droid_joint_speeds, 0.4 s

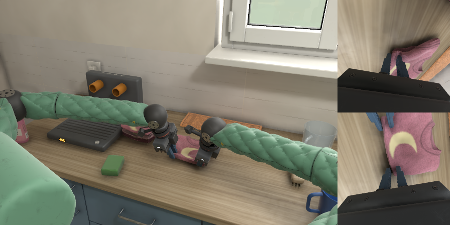R joints 105 42 -105 110 -93 58 -23, 796 -78 29, 32 31 -89, 94 0 34, 16. L joints 102 36 -100 108 -98 69 163, 800 38 29, 34 -17 -93, 94 0 34, 16. Torso joints 512. Camera -114 -372 744, 80 37 -47, 41 -91 -2

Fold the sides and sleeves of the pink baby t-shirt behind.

[0.08, -0.04, 0.10, -0.14, 0.34, 0.20, -0.16, 0.78, 0.10, -0.03, 0.06, -0.14, 0.35, 0.13, -0.16, 0.80, -0.003]
